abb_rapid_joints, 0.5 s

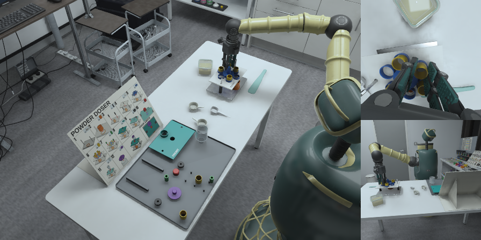R joints 150 59 29 101 -64 -80 48, 690 -491 121, 1 0 -100, -41 -91 -1, 25. Torso joints 385. Base. Camera 160 798 1185, 37 -55 -75, -84 -55 -1
MoveAbsJ [149.8,58.9,29.4,100.6,-64.5,-80.5,48.4], vmax, fine, tool0;
g_MoveTo 25.2;
Set_torso [384.8];
Set_base [0.0,0.0,0.0];

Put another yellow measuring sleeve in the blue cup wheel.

MoveAbsJ [149.2,59.3,29.7,101.0,-65.1,-80.3,48.8], vmax, fine, tool0;
g_MoveTo 15.7;
Set_base [-0.2,0.1,0.0];
